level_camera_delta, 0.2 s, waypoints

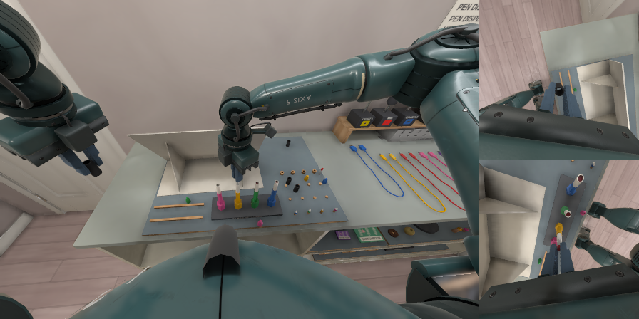R -6 357 286, 0 100 0, 56 0 -83, 7. L -294 229 212, -24 97 9, 35 0 94, 16. Base. Head -4 46. Camera 557, 0 71 70, 100 0 0

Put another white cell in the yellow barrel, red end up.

R500510500500501499497 L500500501500500500484 B500500500 E501500
